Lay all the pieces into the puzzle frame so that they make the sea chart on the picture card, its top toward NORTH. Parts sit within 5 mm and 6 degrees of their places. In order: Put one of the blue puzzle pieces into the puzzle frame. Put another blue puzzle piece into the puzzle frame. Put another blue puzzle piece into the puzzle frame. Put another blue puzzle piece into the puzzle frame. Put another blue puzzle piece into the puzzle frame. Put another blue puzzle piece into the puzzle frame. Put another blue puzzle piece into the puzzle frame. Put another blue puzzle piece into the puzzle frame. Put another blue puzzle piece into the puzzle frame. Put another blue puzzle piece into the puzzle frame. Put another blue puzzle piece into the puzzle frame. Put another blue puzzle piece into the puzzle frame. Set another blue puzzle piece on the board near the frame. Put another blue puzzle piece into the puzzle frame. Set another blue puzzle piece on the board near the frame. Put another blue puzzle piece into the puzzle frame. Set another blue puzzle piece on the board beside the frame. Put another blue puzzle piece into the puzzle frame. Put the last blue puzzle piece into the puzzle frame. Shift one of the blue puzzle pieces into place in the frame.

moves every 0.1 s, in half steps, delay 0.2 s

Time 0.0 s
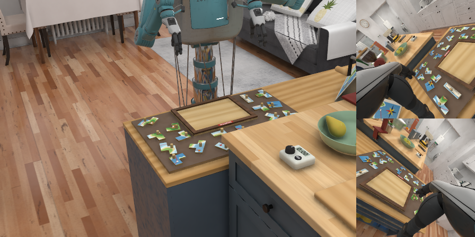C528 R483670737500600500526500403096t515488623i521606624m504606625e442674796 L574667743500600500475500597096t515512623i521394624m504394625e629637803

hold
B502497499
B507488498
B514475497
B520464495
B525455493
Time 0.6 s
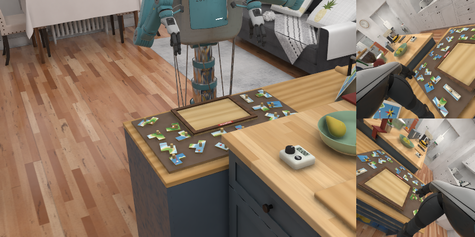C528 R481670736500600500525500403096t515488623i521606624m504606625e441674794 L573667742500600500475500597096t515512623i521394624m504394625e628637801

B528450492
B530447492
B530447492
B528450493
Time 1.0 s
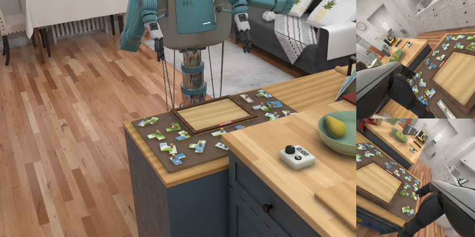C528 R464670722500600500523500403096t515488623i521606624m504606625e425674781 L555667726500600500477500597096t515512623i521394624m504394625e612637785

B524456494
B519465495
B513476496
B507488498
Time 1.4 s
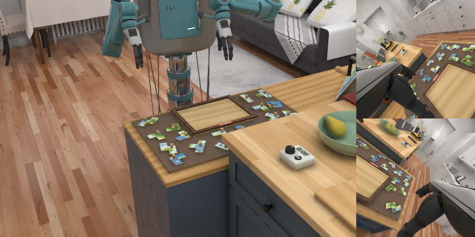C528 R440670704500600500521500402096t515488623i521606624m504606625e405674766 L532667706500600500479500598096t515512623i521394624m504394625e592637765

hold
hold
hold
hold
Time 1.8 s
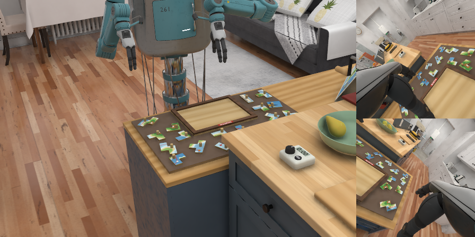C528 R436670701500600500521500402096t515488623i521606624m504606625e399674761 L528667702500600500479500598096t515512623i521394624m504394625e586637759

hold
hold
hold
hold
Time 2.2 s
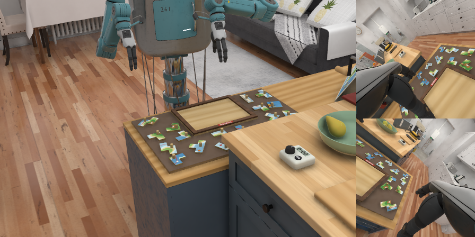C528 R436670701500600500521500402096t515488623i521606624m504606625e399674762 L528667702500600500479500598096t515512623i521394624m504394625e586637760

R500508500e498506500 L500508500e496516502
R500518500e496516498 L500518500e492538503
R500530498e494528496 L500530500e490554501
R500540496502500500500e492536493 L500538498e490562499
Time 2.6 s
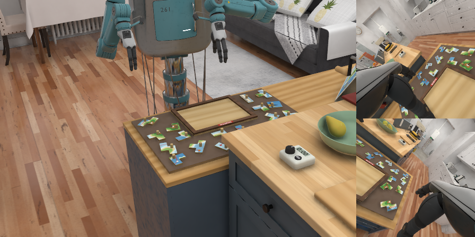C528 R436670701500600500521500402096t515488623i521606624m504606625e399675762 L528668702500600500479500598096t515512623i521394624m504394625e586638760

R500554496e492542499 L500550498e490568501
R500564496504500500500e496546506 L500556500e490570503
R500562496e498546506 L500552500e492566501
R502556498504500500500e500544500 L500546500e492560497
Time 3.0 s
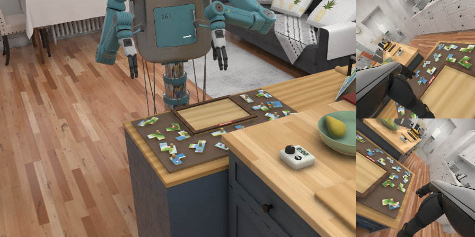C528 R436681701500600501521501402096t515488623i521606624m504606625e397682761 L528678702500600500479500598096t515512623i521394624m504394625e584651760

R500552498e500544498 L500544500e494558496
R500554496504500502500e500546498 L498544500502500500500e494558496
R500552496e502544496 L500542500e494556494
R500552498504500500500e502544496 L500542500e494556496
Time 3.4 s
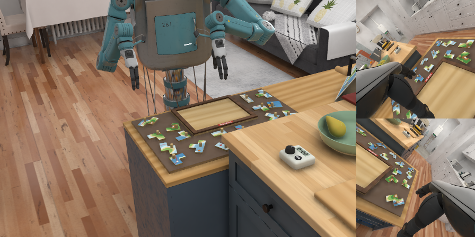C528 R437693700500600504521504402096t515488623i521606624m504606625e397691762 L528688702500600500479500598096t515512623i521394624m504394625e583664760

R500550498e500544496 L500540500e494556494
R500552498504500500500e500544496 L500542500e494556494
R500554496e500544496 L500544500e494558496
R502554496504500500500e502546496 L500542500e494558496
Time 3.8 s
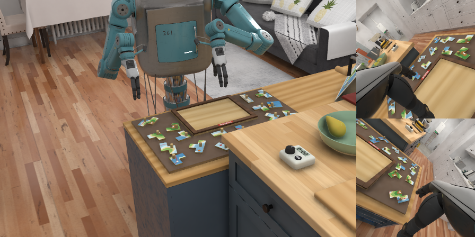C528 R437704700499600506520506402096t515488623i521606624m504606625e397701761 L528696702500600501479499598096t515512623i521394624m504394625e582676759

R502556498506500502500e502546496 L500544500e494558496
R500554498e500544496 L500542500e494556494
R500556496504500500500e500544498 L500542500e492558495
R500556496504500500500e500544498 L500540500e490560495
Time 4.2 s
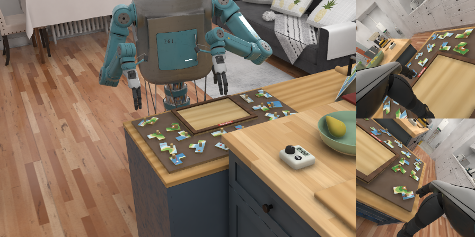C528 R437716699498600510520510403096t515488623i521606624m504606625e398710761 L528706702500600501479499598096t515512623i521394624m504394625e580689758

R500554498506500500500e500544494 L498540500e490560495
R500548498e501544492 L500534500e489558491
R500538498502500500500e503542486 L500526500e487556487
R500524498502500502500e503528488 L500516500498500500500e485542493
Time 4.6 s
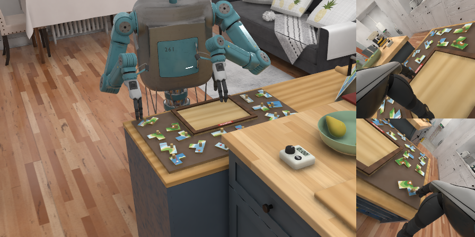C528 R437726699498599513520513403096t515488623i521606624m504606625e398720760 L528713702500600501479499598096t515512623i521394624m504394625e579701757

R500514500 L500506500e488524501
hold
R500514500506500500500
hold
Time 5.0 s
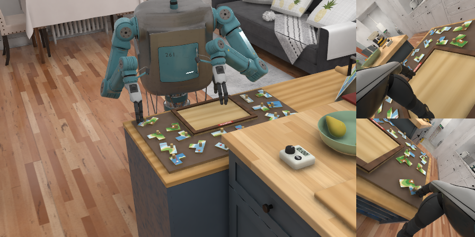C528 R437729698497599511520512403096t515488623i521605624m504606625e398726758 L528716702500600500479500598096t515512623i521394624m504394625e576710756

hold
hold
Ri501501500
Ri501502499
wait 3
Ri501504499
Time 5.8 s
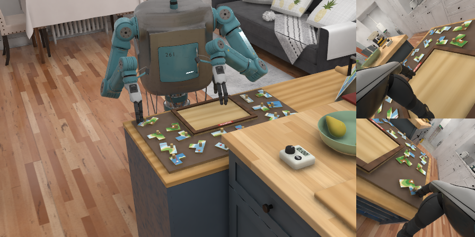C528 R437730698498599511520511403096t515488623i521604625m504606625e398726759 L528717702500600500479500598096t515512623i521394624m504394625e576710756

hold
Li501500500m501500500
Ri502504499 Li502500500
Li502500500m502500500
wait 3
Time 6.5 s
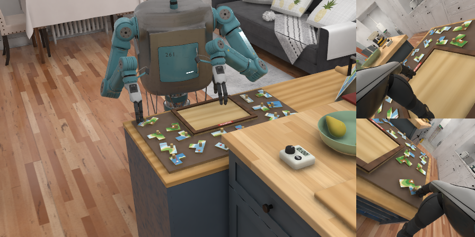C528 R437730698498599511520511403096t515488623i521606624m504606625e398726759 L528717702500600500479500598096t515512623i523394624m506394625e576710756

hold
Ri500499500
hold
Ri501499501m501500500
Ri502499501
Rm502500500
hold
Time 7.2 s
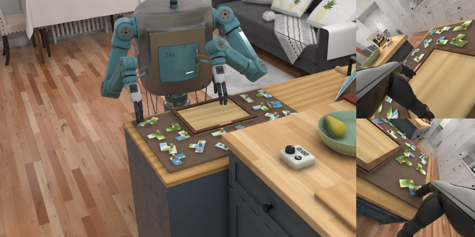C528 R437730698498599511520511403096t515488623i521607624m504606625e398726759 L528717702500600500479500598096t515512623i523394624m506394625e576710756

R500512500i502500500
hold
Ri503500500
hold
R500506498
